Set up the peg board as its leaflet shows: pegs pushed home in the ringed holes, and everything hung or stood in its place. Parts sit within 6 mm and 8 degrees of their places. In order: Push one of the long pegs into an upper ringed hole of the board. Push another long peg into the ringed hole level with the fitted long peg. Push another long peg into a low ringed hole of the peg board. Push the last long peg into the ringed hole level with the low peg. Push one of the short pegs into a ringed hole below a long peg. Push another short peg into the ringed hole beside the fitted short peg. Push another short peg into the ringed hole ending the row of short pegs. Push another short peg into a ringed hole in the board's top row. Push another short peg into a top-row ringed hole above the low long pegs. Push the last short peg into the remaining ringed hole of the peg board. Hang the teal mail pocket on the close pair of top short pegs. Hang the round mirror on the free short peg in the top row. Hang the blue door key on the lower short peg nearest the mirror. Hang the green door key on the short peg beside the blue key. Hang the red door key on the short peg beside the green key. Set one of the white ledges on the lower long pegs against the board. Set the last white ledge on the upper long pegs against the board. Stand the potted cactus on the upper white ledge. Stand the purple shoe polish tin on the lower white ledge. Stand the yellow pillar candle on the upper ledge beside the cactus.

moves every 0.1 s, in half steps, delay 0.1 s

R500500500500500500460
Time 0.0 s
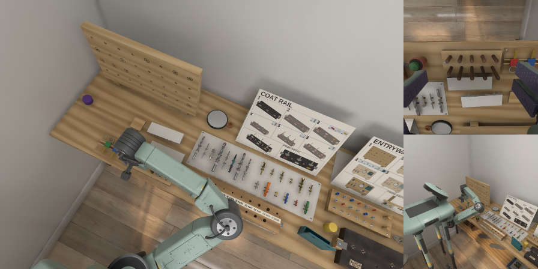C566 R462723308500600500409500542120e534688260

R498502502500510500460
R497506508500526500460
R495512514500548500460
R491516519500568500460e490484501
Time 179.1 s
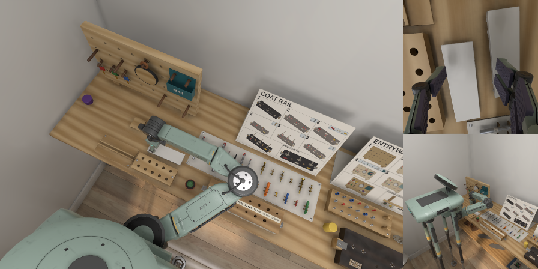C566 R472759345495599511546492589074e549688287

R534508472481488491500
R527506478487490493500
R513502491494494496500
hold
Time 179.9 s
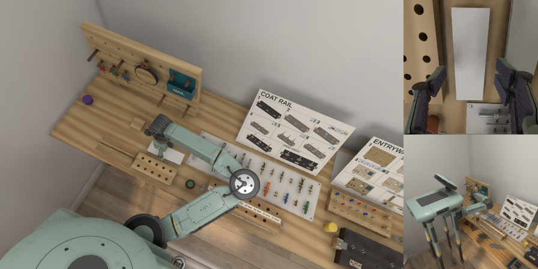C566 R478760340500600500538500593074e550688286

R496540498502502500500
R498540500
R500534500
R500524500
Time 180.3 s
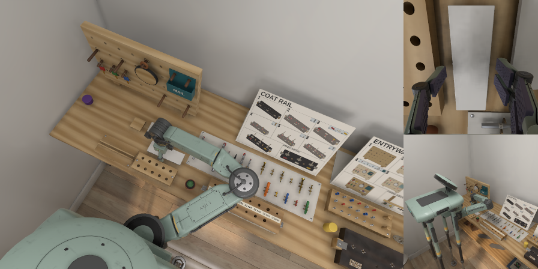C566 R477768339500600500539500592074e550692288

hold
hold
R500500500
R500500500500500500477
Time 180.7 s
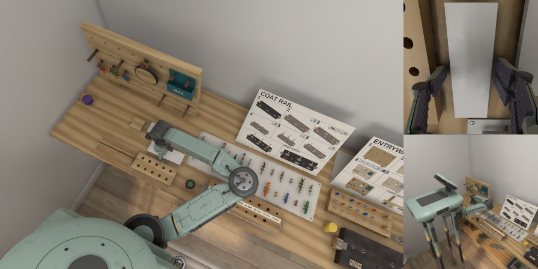C566 R478770339500600500539500592074e550692288

hold
R500500500
hold
hold
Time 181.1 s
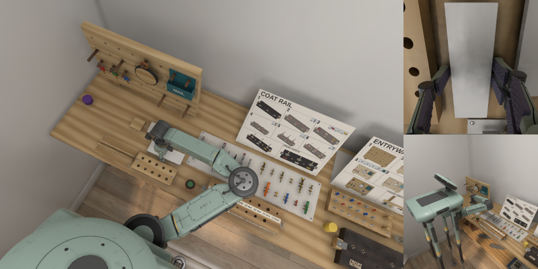C566 R478770339500600500539500592057e550692288

hold
hold
hold
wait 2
R500482500
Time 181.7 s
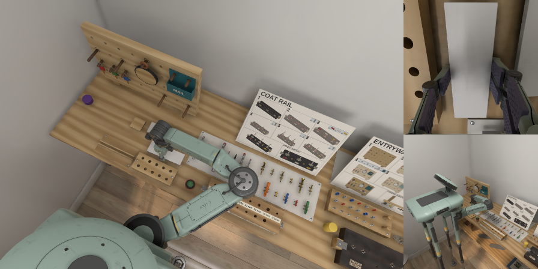C566 R478770339500600500539500592057e550692288

R500462502
R500442506
R501428516502500498500
R502422536508500495500
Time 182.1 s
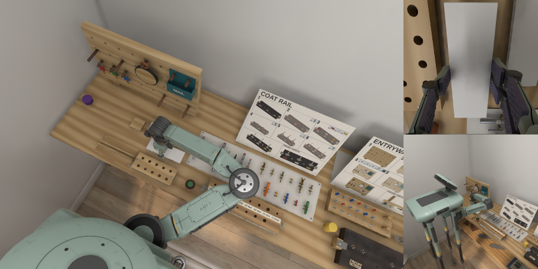C566 R478760341500600501539499592057e549687286

R504422556512500495500e483474513
R505430570514502495500e486504527
R505436580516502493500e482506533
R506446586518502493500
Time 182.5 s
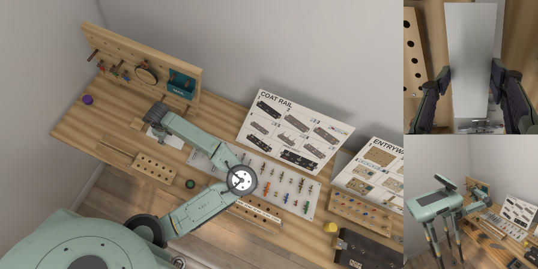C566 R479744355504599510539489591057e546685291

R506458592519502491500
R507470596519502491500
R506482590520500493500
R505490574518500493500
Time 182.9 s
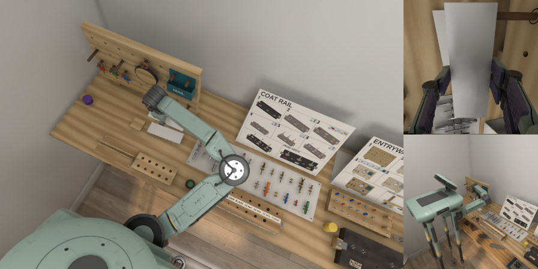C566 R480737374510597523539475589057e540682298

R504496554514500495500
R502500528
hold
hold
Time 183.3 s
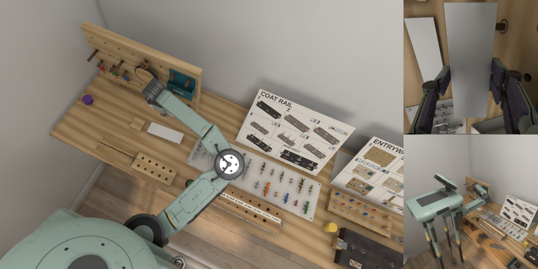C566 R481737381512595528539469587057e537682301

hold
R503512510
R507526516
R507530514
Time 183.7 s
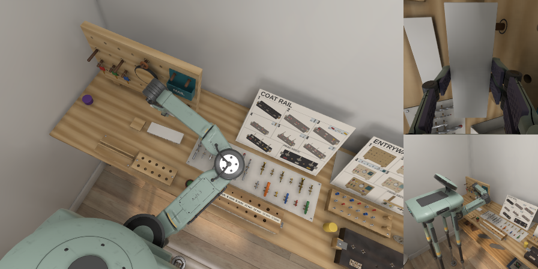C566 R481739383512595528539469587057e537683301

R502524506
R500512500
hold
hold
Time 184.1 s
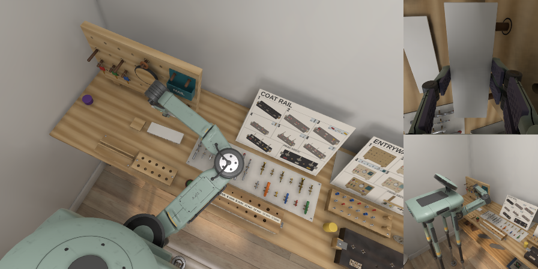C566 R482743383512595528539469587057e538685302

R500500500
R500500500500500500510
R500500500500500500509
hold
hold
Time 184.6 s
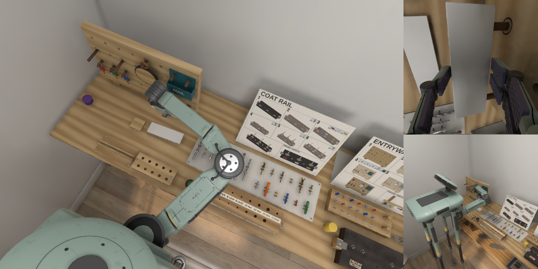C566 R482743383512595528539469587066e538685302

hold
R500496500504500498500
R500492498508500495500
R498486494514500495500e507496489
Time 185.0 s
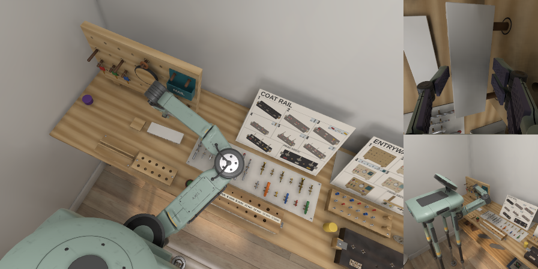C566 R482742383514594531538466586066e538684301

R498484494516500495500e509504491
R500486494514500495500e510510493
R500490496510500495470e506512498
R502496502e502510502
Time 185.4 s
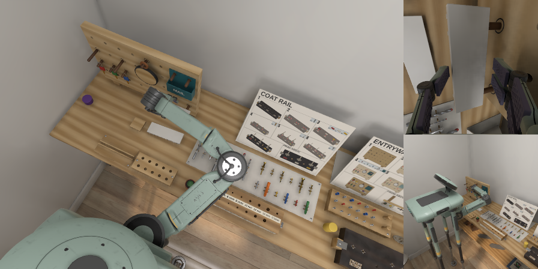C566 R481739382517590540537457582065e540685299

R505502510
R505504514
R505504514
R505504512
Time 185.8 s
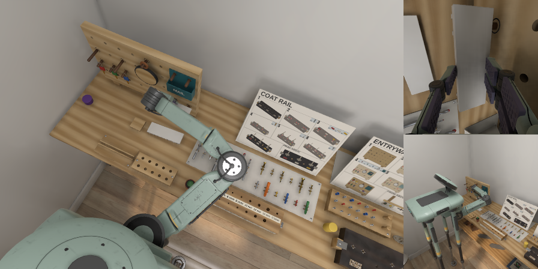C566 R482739384517590540537456582036e540686300

R505504510
R505502508
R502500504
hold
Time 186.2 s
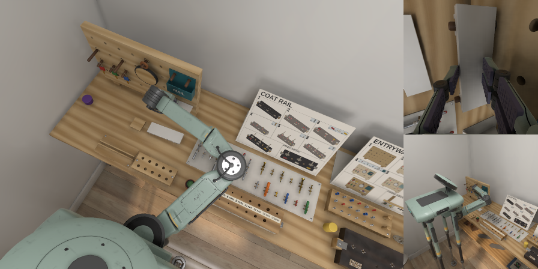C566 R483740386517590540536456582036e540687301

hold
R495486486
R488476471498500500540
R479488453490500503540
R472518444478498507540
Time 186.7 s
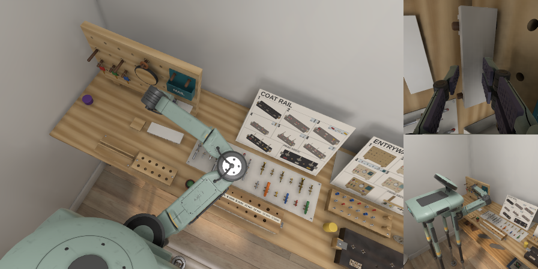C566 R481737382517590539537457583038e540685299

R474550446469496512540
R477572451463494515534
R479580457463494515500
R481580461465494514500
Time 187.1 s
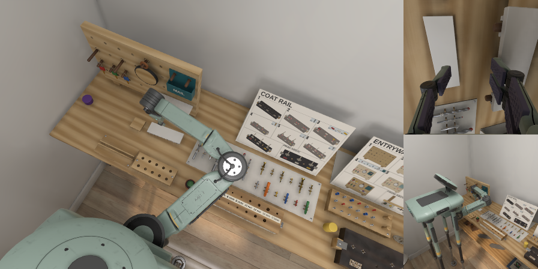C566 R476748371508598518537480591069e540692302

R486562469473496512500
R488544477481496509500
R493522488490498505500
hold
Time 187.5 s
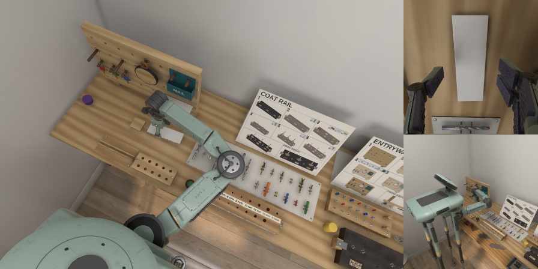C566 R473760365500600501534499594082e540699304

hold
hold
R506512504
R510526505
R508538503
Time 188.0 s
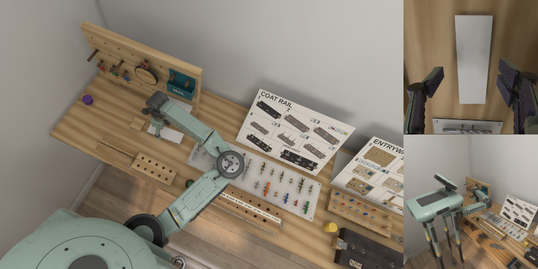C566 R474762365500600500534500594082e541701304

R504540502
R502534500
R500526500
hold
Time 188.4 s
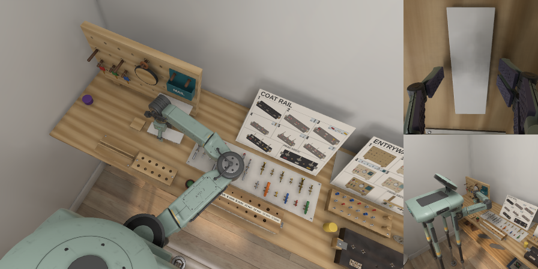C566 R475769366500600500534500594082e541704304

R500504500
hold
R500500500500500500470
hold
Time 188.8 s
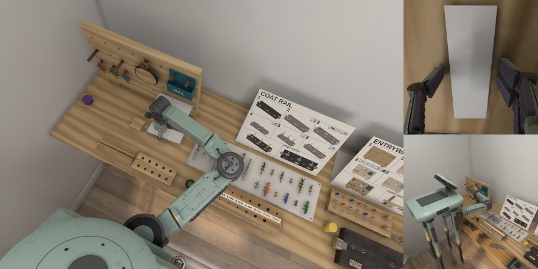C566 R475770366500600500534500594080e541704304

hold
hold
hold
hold
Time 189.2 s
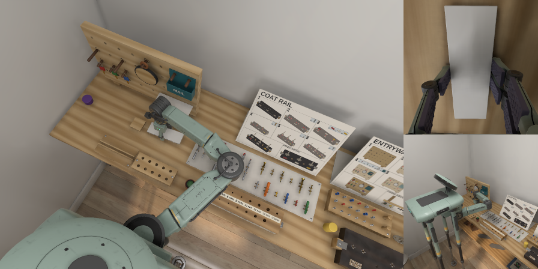C566 R475770366500600500534500594057e541704304

hold
hold
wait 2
R500482500
R500460500
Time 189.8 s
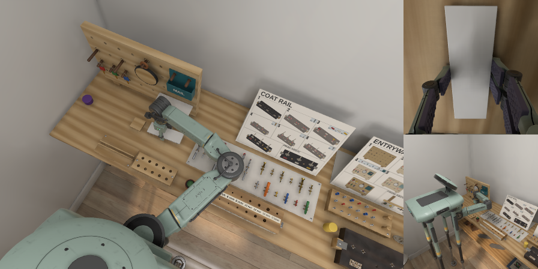C566 R475770366500600500534500594057e541704304

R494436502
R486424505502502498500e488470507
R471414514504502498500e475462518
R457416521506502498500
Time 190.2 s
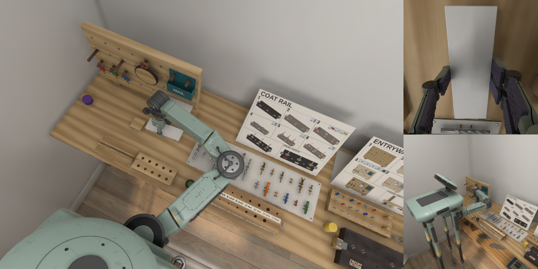C566 R473756366501600501535499594057e539697306

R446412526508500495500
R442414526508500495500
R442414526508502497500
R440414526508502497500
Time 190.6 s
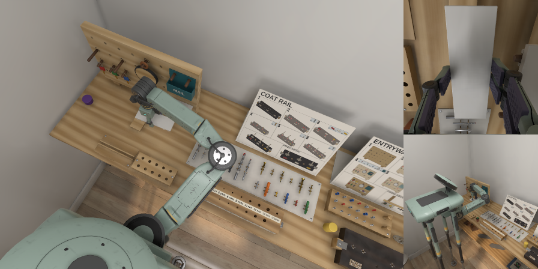C566 R461738372503600506535493593057e528686312

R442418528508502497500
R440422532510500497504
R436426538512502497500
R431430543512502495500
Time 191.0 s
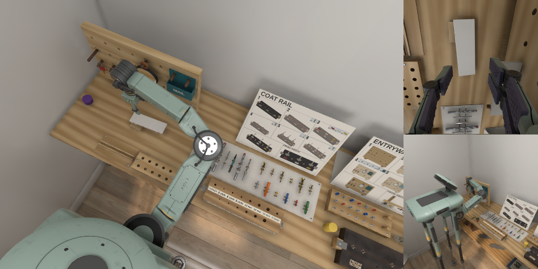C566 R449721378505599512536487592052e514677318

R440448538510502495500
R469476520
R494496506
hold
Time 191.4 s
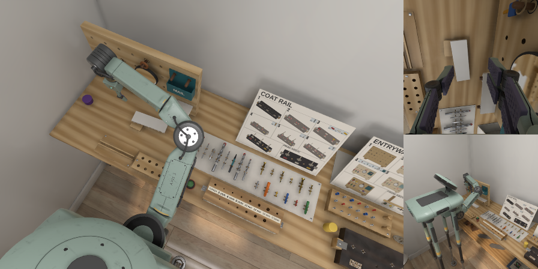C566 R439712384508598517537481591052e504673321

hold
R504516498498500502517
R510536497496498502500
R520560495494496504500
